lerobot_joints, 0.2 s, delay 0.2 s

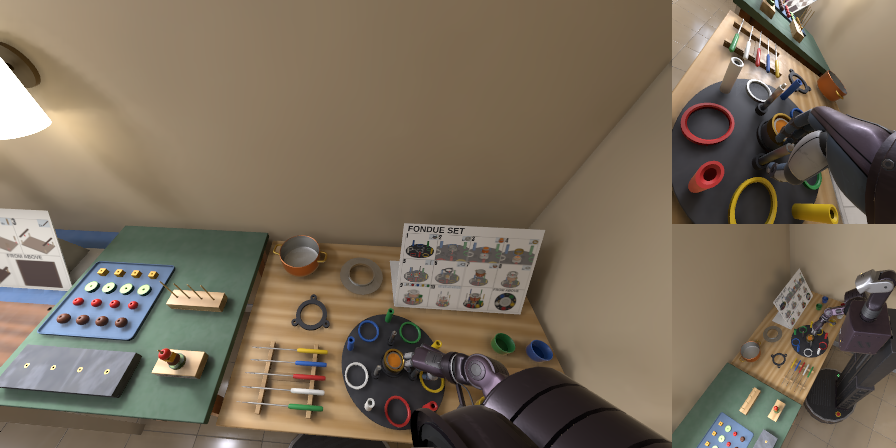R joints -39 31 9 99 72 -41 -68, 215 -280 73, 0 0 -100, 77 64 0, 29, tips 13 19 104, 20 60 106, 5 60 106, -8 34 54, -18 34 49. Torso joints 902. Base. Head -17 47. Camera 125 -27 823, 65 -20 -73, -29 -96 0
{"j1.pos": -38.6, "j2.pos": 30.6, "j3.pos": 8.7, "j4.pos": 98.8, "j5.pos": 71.8, "j6.pos": -41.5, "j7.pos": -67.9, "grip.pos": 36, "thumb_x.pos": 12.5, "thumb_y.pos": 18.7, "thumb_z.pos": 104.2, "index_x.pos": 20.3, "index_y.pos": 60.1, "index_z.pos": 105.6, "middle_x.pos": 5.1, "middle_y.pos": 60.0, "middle_z.pos": 105.6, "ring_x.pos": -8.2, "ring_y.pos": 34.1, "ring_z.pos": 53.9, "little_x.pos": -18.5, "little_y.pos": 33.7, "little_z.pos": 48.8, "t1.pos": 902.1, "forward.pos": 0.0, "left.pos": 0.0, "turn_left.pos": 0.0, "pan.pos": -17.2, "tilt.pos": 47.1}

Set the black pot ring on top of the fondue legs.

{"j1.pos": -43.1, "j2.pos": 32.1, "j3.pos": 13.0, "j4.pos": 108.5, "j5.pos": 68.6, "j6.pos": -44.9, "j7.pos": -60.0, "grip.pos": 36, "thumb_x.pos": 12.5, "thumb_y.pos": 18.8, "thumb_z.pos": 104.2, "index_x.pos": 20.3, "index_y.pos": 60.0, "index_z.pos": 105.6, "middle_x.pos": 5.0, "middle_y.pos": 59.9, "middle_z.pos": 105.6, "ring_x.pos": -8.2, "ring_y.pos": 34.1, "ring_z.pos": 54.7, "little_x.pos": -17.9, "little_y.pos": 33.2, "little_z.pos": 49.4, "t1.pos": 904.2, "forward.pos": 0.0, "left.pos": 0.1, "turn_left.pos": 0.0, "pan.pos": -17.1, "tilt.pos": 47.1}
